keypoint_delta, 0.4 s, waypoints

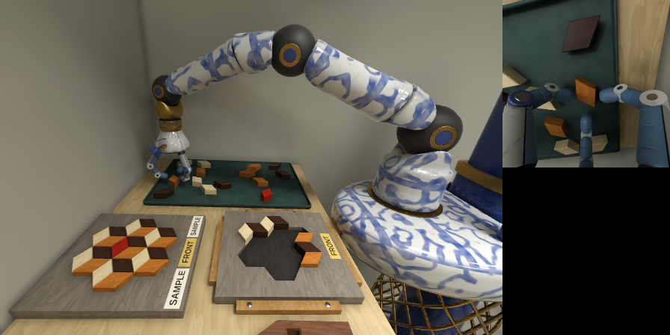R -213 318 616, 0 100 1, -78 0 62, 43, tips 0 -30 133, 26 15 132, -25 15 133. Base. Camera 338, 2 41 91, 100 -5 0

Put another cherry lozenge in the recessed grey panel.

R500505500496501503503501497t500503500i498499500m502499500 B500500500
